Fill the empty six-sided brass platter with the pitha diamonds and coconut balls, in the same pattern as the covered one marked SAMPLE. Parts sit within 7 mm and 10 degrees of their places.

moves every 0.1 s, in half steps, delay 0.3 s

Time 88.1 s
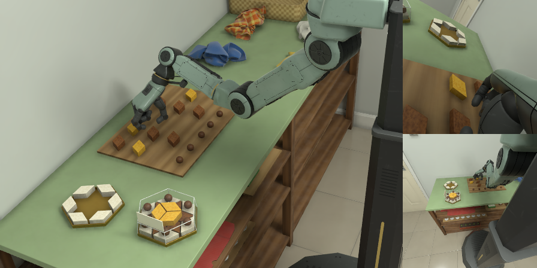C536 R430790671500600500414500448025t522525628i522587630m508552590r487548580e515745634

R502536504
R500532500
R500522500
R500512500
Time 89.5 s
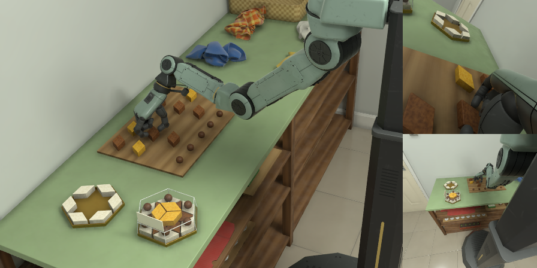C536 R430799671500600500414500448021t522528629i523584630m508552590r487548580e516746633

Ri500498499m500499496r500500496
Rt500504499i500497499
R500498500i500496499m500500496r500500496
R500492500m500500496r500500497
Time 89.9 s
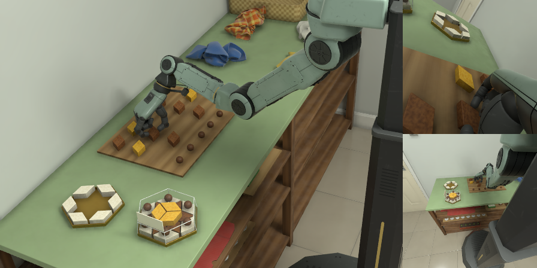C536 R430799671500600500414500448020t522528629i523583630m508552589r487548579e516746633

R500484500t500503499m500500496r500500497
R500472500m500500496r500501497
R498464496t500503499r500501497
R489462479500506500500i500496499m500501498
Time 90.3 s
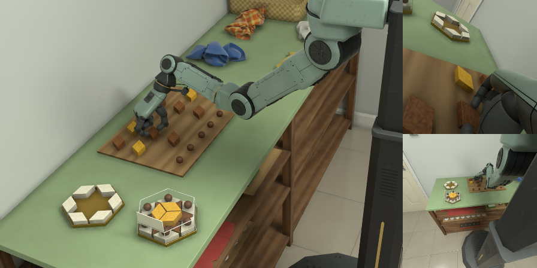C536 R430797671500600500414500448018t522530628i523581630m508552583r487548574e516746633

R476466456500514500500t500503499m500501498r500501498
R464476433500520500500
R456484419500526500500
R452492412500526500500
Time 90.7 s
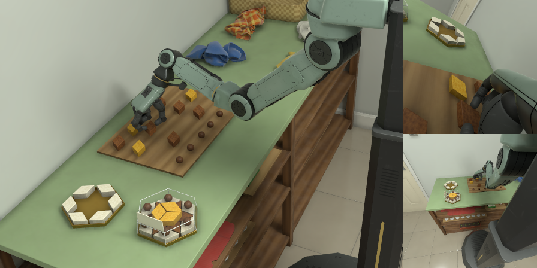C536 R428790668500600500413500451017t522530629i523581630m508552579r487549571e516746632

R451496413500526500500
R451500413500526500500
R451500413499526503500
R452500412499526503500
